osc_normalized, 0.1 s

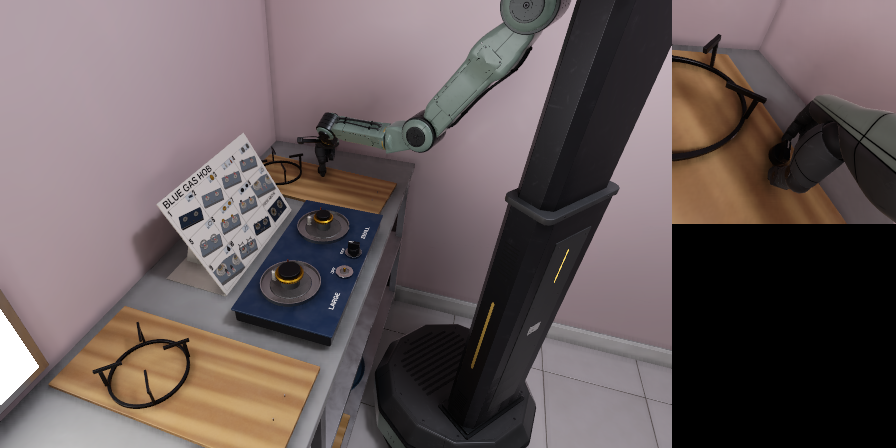R 703 158 31, 2 0 -100, 88 -47 2, 27, tips 19 24 148, 20 89 150, 8 52 90, -13 48 79. Base. Camera -555 878 865, 67 -42 -61, -52 -85 1

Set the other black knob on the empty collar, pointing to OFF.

[0.000, 0.000, 0.000, 0.000, 0.000, 0.000, 0.63, 0.000, 0.000, 0.000, 0.000, 0.000, 0.000, 0.000, 0.000, 0.000, 0.000, 0.000, 0.000, 0.000, 0.000, 0.000]
